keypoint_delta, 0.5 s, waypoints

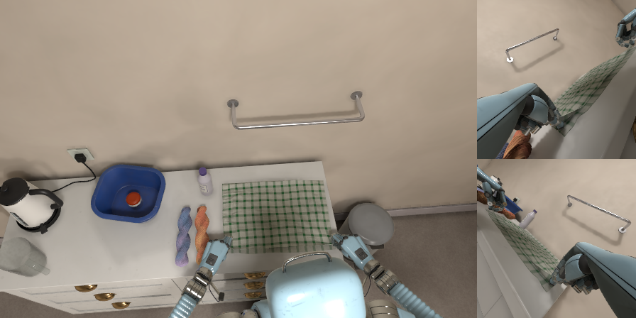R 357 1384 436, -23 91 34, -51 -41 76, 0, tips 18 83 125, 18 94 129, 6 68 79, -10 65 58, -22 62 51. L -71 1384 427, 18 91 37, -39 41 -82, 0, tips 17 -79 127, 18 -94 128, 6 -71 80, -10 -65 58, -21 -62 51. Camera 2232, -2 86 52, 100 2 0

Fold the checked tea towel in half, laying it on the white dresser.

R491493508526513465513512486t497480502i497522498m501501502r500498512l501499511 L506494509478514458490511487t498519501i497479499m501502502r500502512l501501511
